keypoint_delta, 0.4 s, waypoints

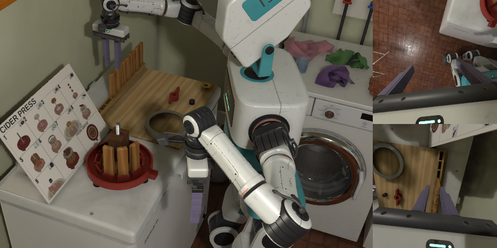R -235 1036 1677, 0 100 0, -93 0 37, 32. L 64 984 935, 0 100 0, -5 0 100, 128. Base. Camera 1243, 3 62 79, 100 -5 0

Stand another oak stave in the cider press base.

R493557524500500504499499502 L500500500 B500500500
